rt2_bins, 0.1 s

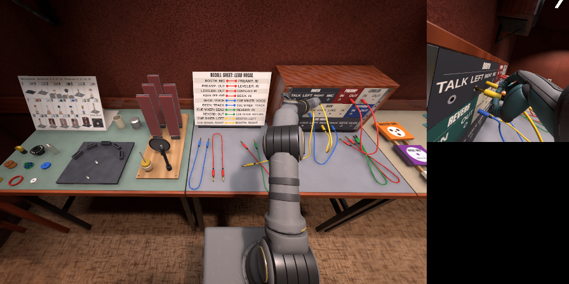R 673 -301 222, 59 -38 -71, 1 -88 48, 1, tips 14 29 90, 16 48 92, 5 38 53. Base. Head 0 49. Camera 18 158 709, 66 0 -75, 0 -100 0

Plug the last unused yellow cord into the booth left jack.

0 132 128 128 128 128 128 255 128 130 127 128 126 126 128 128 128 128 128 128 128 128
